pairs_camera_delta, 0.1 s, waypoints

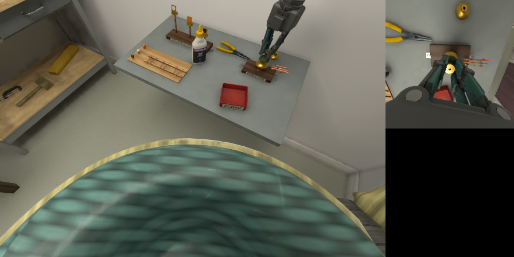R 289 -300 597, -1 46 89, 70 64 -32, 18. Base. Camera 504, 0 -46 -89

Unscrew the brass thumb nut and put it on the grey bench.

position x=+1 y=-2 z=-3 rotation rx=+0.2 ry=+0.7 rz=+1.4 grip=+10 | base forward=+0 left=+0 turn_left=+0.0
